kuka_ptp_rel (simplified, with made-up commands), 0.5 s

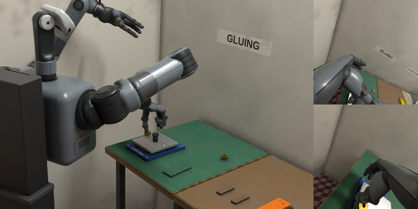R joints 103 49 -108 99 -117 65 -77, 584 -93 61, 5 -3 -100, 93 -36 6, 52, tips 20 11 124, 27 80 124, 6 80 125, -13 41 66. L joints 66 37 -8 103 81 -87 89, 580 22 476, -21 -90 -39, -95 10 29, 96, tips 17 13 122, 29 -106 123, 6 -107 125, -18 -107 121. Torso joints 632. Camera -1001 -972 866, 82 45 -36, 49 -87 3

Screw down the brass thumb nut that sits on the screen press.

R: PTP_REL {A1 1.70, A2 3.14, A3 -1.87, A4 6.89, A5 -1.60, A6 0.54, A7 3.42}
R: GRIP(48.0)
R: SET_thumb({thumb_x -1.6, thumb_y 0.4, thumb_z -0.3})
L: PTP_REL {A1 -0.40, A2 0.17, A3 0.38, A4 0.03, A5 0.23, A6 -0.03, A7 -0.31}
